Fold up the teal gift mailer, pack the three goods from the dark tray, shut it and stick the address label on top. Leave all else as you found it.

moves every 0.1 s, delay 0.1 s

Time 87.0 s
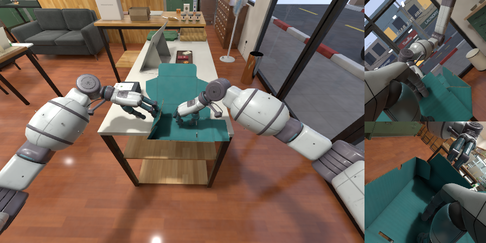C547 R507637376498598518400498504030t521535653i529584654m505586655e617597296 L463619369548587512412546514045t521475653i530411654m506409655e372611272 E500547

L521522500500498508500i500498501
L517523500501497512500i500498501
L510521501501497515500
L505524501501497517500
L501528502500497517500
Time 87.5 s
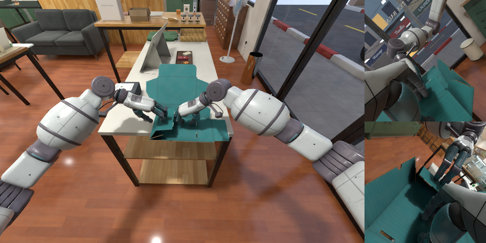C547 R507637376498598518400497504027t520535652i529586654m506580654e618597296 L470625369535593515406533511045t521475653i530410654m506409655e374610276 E500547

L500526502500497515500i500498501
L497500502501499502500
L496486500500502490500i500502500m500501500
L488478499499503484500i500503500
L480476496499502485500t500502501i500501500m500499500
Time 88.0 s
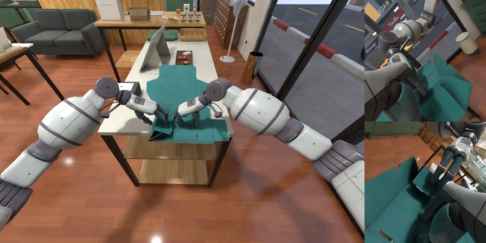C547 R507637376499598518400498504032t521533653i529584654m505585655e617597296 L469627368529595515404527510047t521475653i530406655m506409655e373609276 E500547

L477480486499500490500i500501500
L479485473499497495500i500500499m500498500
L481489462498494498500t500502500i500498499m500497500e466491459
L483491456497492499500t501500500i500499499m500499500
L488493459497490500500t500503500i500495500m500497500
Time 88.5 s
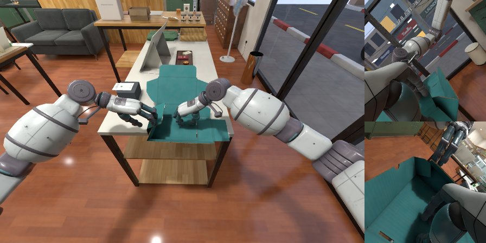C547 R507637376499598518400498504032t521533653i529584654m505585655e618597296 L460618355539591515408539505051t521478654i530407654m506406655e363608262 E500547

L494494468497489501500t500501500i500498500m500499500
L504496483496486501500t500504500i500496501m500496500
L512498495495483502500t500501500i501500500m500499500
L516500501495481502500t500504500i500497500m500496500
L515499503495480502500t500501500i500499500m500499500
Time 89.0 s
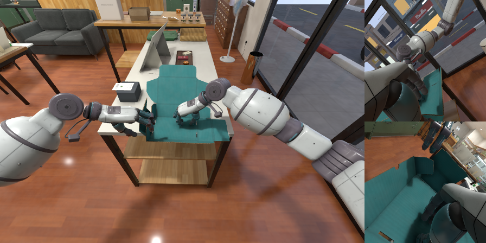C547 R507637376499598518400498504032t521533653i529584654m505585655e618597296 L460615343532593518409536479057t521481654i530403655m506403655e351602247 E500547

L515499503495480502500t500504500i500496500m500496500
L514499503495481502500t500501500i500499500m500499500
L514500503496481502500t500504500i500496500m500496500
L514500504496480502500t500501500i500499500m500499500
L514500504496480502500t500504500i500496500m500496500
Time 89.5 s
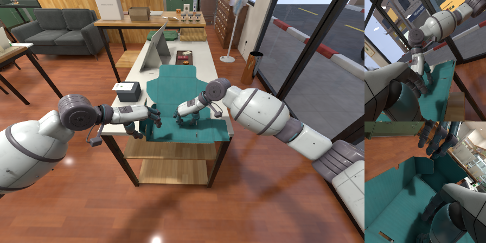C547 R507637376499598518400498504032t521533653i529584654m505585655e618597296 L466615344523596519419529449064t521484654i530400655m506399655e353603249 E500547

L512500504495480502500t501502500i500499500m500499500
L511500503495480503500t501505500i500496500m500496500
L511500503496481503500t500502500i500499500m500499500
L511507504496482503500t500504500i500496500m500496500
L510517506496484502500t500502500i500498500m500498500
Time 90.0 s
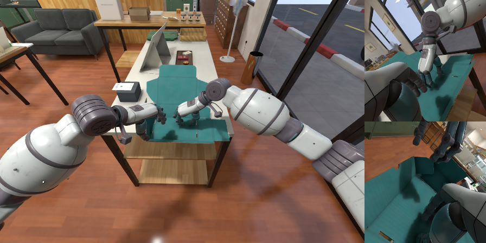C547 R507637376499598518400498504032t521533653i529584654m505585655e618597296 L473614345512598517444521420073t521489654i530395655m506395655e364613256 E500547

L507531510497487502500t500504500i500496500m500496500
L505541515497491502500
L504533524497496502500
L503520532498499502500
L503515531498500502500
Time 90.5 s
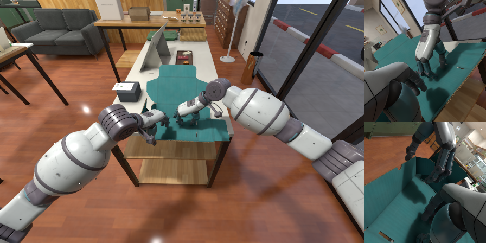C547 R507637376499598518400498504032t521533653i529584654m505585655e618597296 L476629352507599512458514410082t522493654i530391655m506391655e375622259 E500547

L503520524497500502500
L503523517497500502500
L502523512498500501500t500498500
L502519508499500501500t500498499
L501514504499500500500
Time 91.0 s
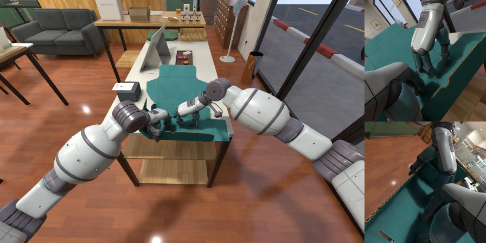C547 R507637376499598518400498504032t521533653i529584654m505585655e618597296 L477639361504600508458509410083t522494653i530391655m506391655e381624264 E500547

L500511503499500500500
L500512503t499495500
L500512503
L500512502498500501500t499494501
hold
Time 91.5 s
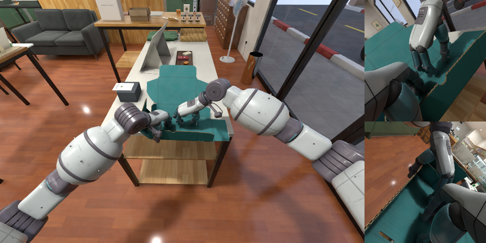C547 R507637376499598518400498504032t521533653i529584654m505585655e618597296 L477640362504600509458510410084t522496652i530391655m506392654e382625264 E500547

Lt499493501
R502509501
R506497500 Lt498492501
R512485498t501501500i501497500m500496500 Lm500499502
R526478494t501505499i501494499m500495499 Lt498491501
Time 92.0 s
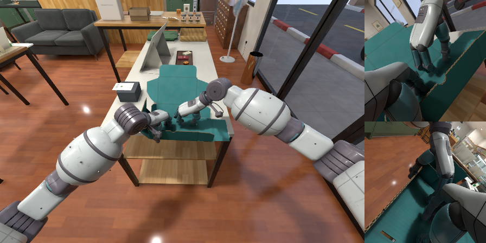C547 R508635375499598517400498504032t521532653i529585655m505585655e618597296 L477640362504599509458510410083t522495653i530391655m506391654e382625263 E500547

R539480488t501510498i500492499m500494499 Lt499495500i500501500m500500501
R548485485t500500501i500500501m500499500 Lt500494500i500503500m500502501
R550487484500500501500t499500501i500499501m500497501e539484470 Lt500491500i500506500m500503500
R549493479501499505500t499500501i500498500m500496500e543487459 Lt500490500i500507500m500504500
R547499473503498510500t500503499m500499499e546491447 Lt500491500i500505500
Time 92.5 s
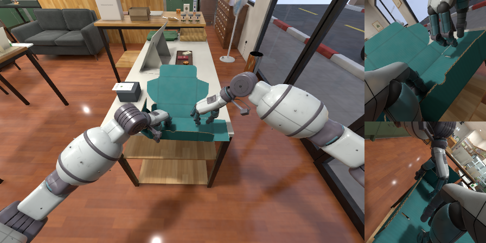C547 R527626369499598519400498504024t522536653i530580655m505580655e634590285 L477640362504599510458510410083t521495653i530391654m506391654e381625263 E500547

R547506468504498514500t501512497i500491498m501497499 Lt500492501m500502501
R544507466505498515500t500502500i500497500m500497500 Lt500494500i500503500
R530509464505497514500t500501501i500497501 Lt500495500m500501501
R513510463505497511500t499499502i500498501m500496501 Lt500496500i500502500
R497512463505498508500t500502500i500495500m500496500
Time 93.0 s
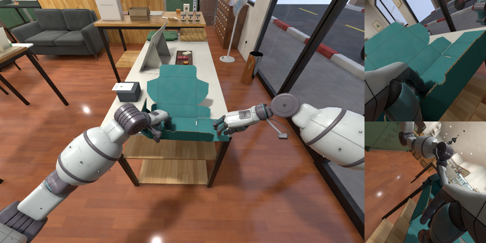C547 R548627350475593527403474498012t522542653i530573655m506574654e655585255 L477640362504599510458510410083t521495653i530391654m506391653e381625263 E500547

R488511466504498506500t500505500i500494500m500495500 Lt500497501
R482511480502499505500t500505500i500495500m500495500e502503489 Li500501500
R481511496500499503500i500495500m500495500e494510503 Lt500498500
R480512506500499503500t500504500m500495500e489516510 Lt500495500i500502501
R481511510499499503500t500505500 Lt500492500i500505501m500502501
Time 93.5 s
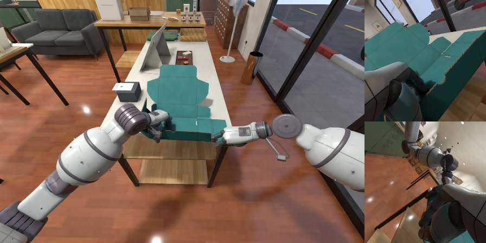C547 R540632339466589531406466494000t522547653i530565655m506567655e659586244 L477641362504599510458510410084t522496653i530391654m506391653e381625263 E500547

R491507522496499503500t500508498i500495498m500498499 Lt500493501i500504501
R501502538492499504500t502517494i499488495m501495497 Li500503500
R500501544488499507500t501514495i499490496m500495498 Lt500495500
R489501542485499508500t501511496i500492497m500497499 Lt500493500i500505500
R476501535482501505500t501502499i500497499m500501501e469515542 Lt500491500m500503501
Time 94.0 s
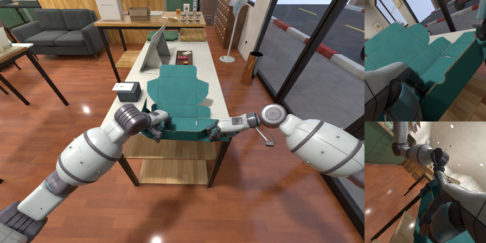C547 R537634351459589522409459497000t521552653i529564655m506562653e649596255 L477640362504599510458511410083t522495653i530391654m506391654e381625263 E500547

R466500528481503501500t501500499i500499499e470507544 Lm500502501
R462500518481501497500t500501499i500499499e471502543 Lt500493500i500504500
R463501509482498495500e470500541 Lt500494500i500503500
R467501501485497494500e476497533 Lt500495500m500501501
R471501494487498494500e482496524 Lt500496501i500502501
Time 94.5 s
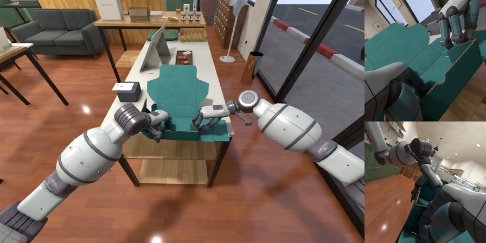C547 R519634362458590489409460511000t521550652i530565654m506563654e633601277 L477640362504599510458511410083t522495653i530392654m506392654e381625263 E500547

R477501490490499495500e489497515 Lt499496501
R485498491494500497500 Lt499497500i500501500m500500501
R503490502501500500500 Lt500495500i500502500m500501501
R520478513509501503500 Lt500491500i500505500m500503500
R531470514513501502500 Lt500490500i500506500
